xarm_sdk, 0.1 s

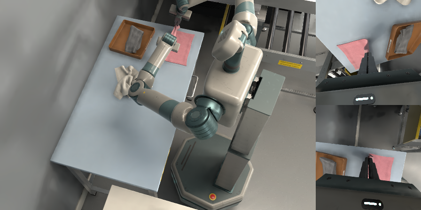R 542 -540 955, 23 -18 -96, -97 -15 -20, 4. L 506 -324 967, 24 -41 -88, 97 15 20, 2. Base. Camera -71 810 2609, 24 -41 -88, -89 -45 -4
right.set_servo_cartesian([542.1, -540.0, 954.7, -168.2, -12.3, -83.5])
right.set_gripper_position(25)
left.set_servo_cartesian([505.5, -323.7, 966.7, 167.3, 25.5, 93.5])
left.set_gripper_position(15)
base.move(0.0, 0.0, 0.0)

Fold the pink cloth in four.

right.set_servo_cartesian([505.0, -545.0, 937.2, -163.6, -12.0, -84.4])
right.set_gripper_position(0)
left.set_servo_cartesian([463.5, -330.0, 945.5, 162.4, 24.9, 91.3])
left.set_gripper_position(1)
